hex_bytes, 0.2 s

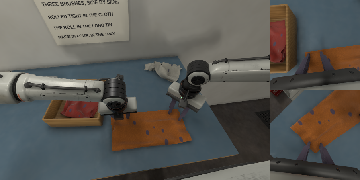R 189 505 277, -1 100 0, -76 -1 65, 41. L -64 503 265, -3 97 24, 99 0 10, 44. Base. Head -10 50. Camera 520, 0 76 64, 100 0 0

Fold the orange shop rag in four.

7F97FA74D800800800ACD82A7FD751800800800A74800800800800800
